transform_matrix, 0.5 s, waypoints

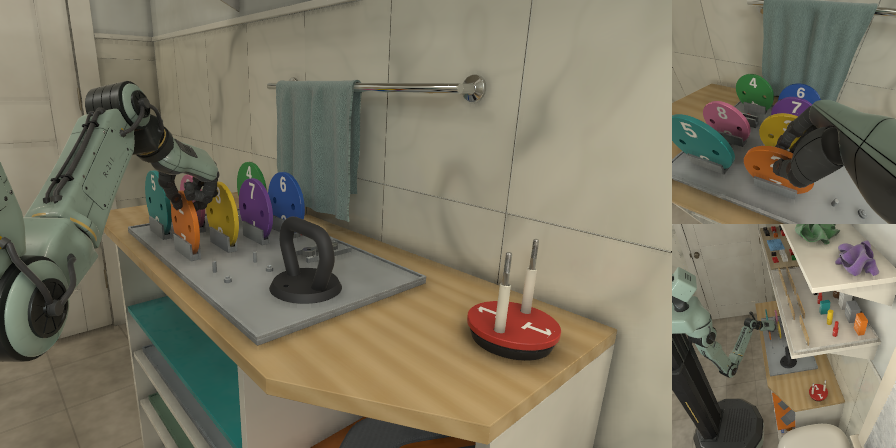R 373 490 125, -5 50 -87, 99 16 4, 4, tips 19 44 148, 29 67 149, 3 66 150, -13 48 75. Base. Camera 224 -427 345, 45 84 -29, 88 -47 1
matrix: -0.156 0.986 -0.050 0.373 0.852 0.160 0.499 0.490 0.500 0.035 -0.865 0.125; gripper: 0.004; thumb: 0.019 0.044 0.148; index: 0.029 0.067 0.149; middle: 0.003 0.066 0.150; ring: -0.013 0.048 0.075
base: 0.000 0.000 0.000

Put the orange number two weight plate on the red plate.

matrix: -0.153 0.987 -0.051 0.374 0.852 0.158 0.499 0.487 0.500 0.033 -0.865 0.183; gripper: 0.000; thumb: 0.024 0.079 0.132; index: 0.027 0.050 0.142; middle: 0.006 0.047 0.140; ring: -0.013 0.050 0.069
